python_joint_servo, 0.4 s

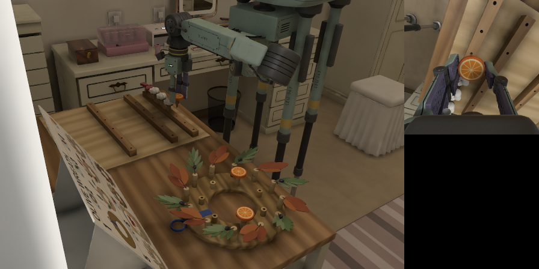R joints -54 107 64 141 60 93 -13, 474 -103 114, 1 0 -100, 98 20 1, 41. Torso joints 590. Base. Camera 1293 723 672, -65 -55 -52, -67 74 5
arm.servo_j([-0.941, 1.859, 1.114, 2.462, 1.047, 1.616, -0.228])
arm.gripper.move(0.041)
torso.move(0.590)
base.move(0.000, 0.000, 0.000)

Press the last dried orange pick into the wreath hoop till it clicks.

arm.servo_j([-1.117, 1.828, 1.054, 2.304, 1.026, 1.759, 0.091])
arm.gripper.move(0.032)
